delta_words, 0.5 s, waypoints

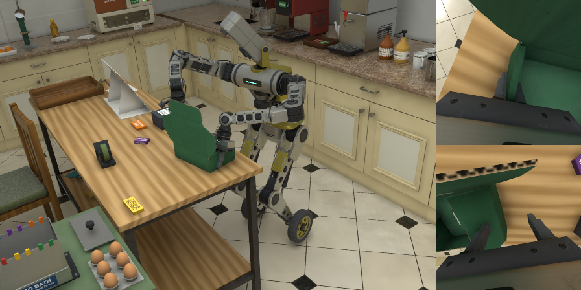R -245 852 1848, 0 100 0, -71 0 71, 80. L -79 959 1642, -27 93 -27, -70 0 71, 9. Base. Camera 1781, -4 46 88, 100 8 0

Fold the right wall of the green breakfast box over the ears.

R right 22 down 39 near 25 tipnear 1 tipleft 1 open 1 L right 1 down 15 tipaway 0 close 5 B500500500
